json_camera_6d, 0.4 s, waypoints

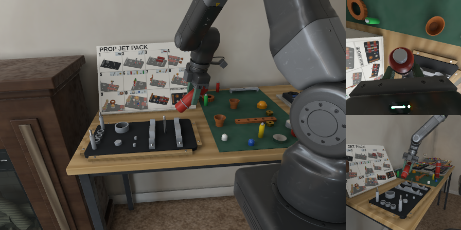R 72 -64 847, -14 79 60, 31 61 -73, 40. Camera 1229, -4 -89 -45
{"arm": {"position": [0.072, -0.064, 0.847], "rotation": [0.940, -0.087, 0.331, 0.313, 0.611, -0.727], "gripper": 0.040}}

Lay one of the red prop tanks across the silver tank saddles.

{"arm": {"position": [0.015, -0.045, 0.817], "rotation": [0.863, 0.333, 0.381, 0.140, 0.566, -0.812], "gripper": 0.031}}
